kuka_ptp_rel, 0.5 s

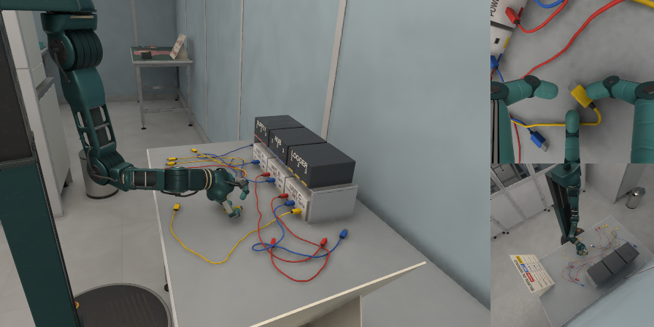R joints 56 2 101 68 -63 112, 447 -253 20, 60 1 -80, -80 -2 -60, 38, tips 0 -28 136, 23 14 137, -23 13 137. Torso joints 663. Base. Camera -25 -1034 596, 48 77 -42, 85 -52 3

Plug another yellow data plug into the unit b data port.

PTP_REL {A1 -1.19, A2 -0.83, A3 0.04, A4 -0.12, A5 1.37, A6 -0.32}
